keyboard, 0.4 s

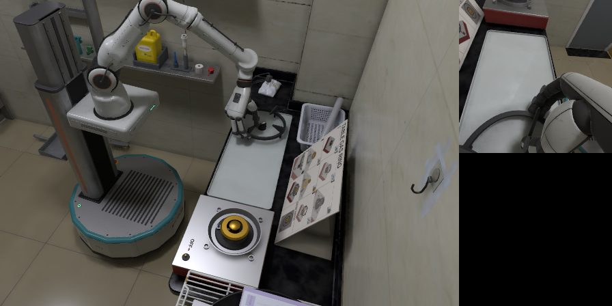R 126 1010 1137, 41 91 0, -62 28 -73, 47, tips 21 32 176, 34 99 178, 9 102 178, -15 61 79, -31 60 72. Camera 1060, 2 71 70, 100 -3 0

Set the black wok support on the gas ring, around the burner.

> a6 r35 s20 e1 x15 thumb 0 -2 1 index 0 1 1 middle 0 1 0
